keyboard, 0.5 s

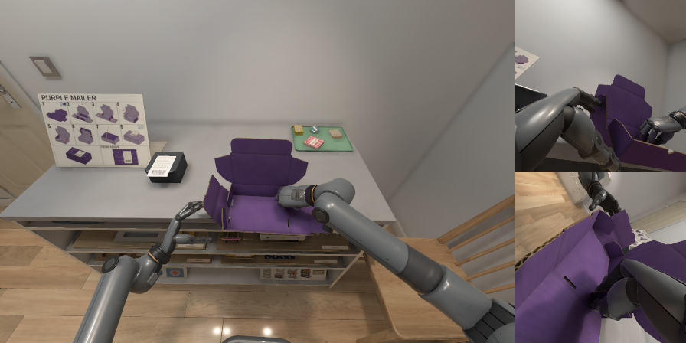R 102 579 412, -2 89 45, -98 -10 15, 0, tips 16 37 124, 24 50 125, 6 52 123, -13 51 121. L -161 546 322, 90 21 38, 19 59 -78, 96, tips 17 9 123, 29 -105 124, 6 -102 125, -18 -102 121. Base. Camera 1451, 0 71 71, 100 0 0

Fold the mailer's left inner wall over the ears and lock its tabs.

L> d36 r15 w15 k5 l6 x17 thumb 0 -8 0 index -2 10 1 middle 0 8 0 ring 0 8 0
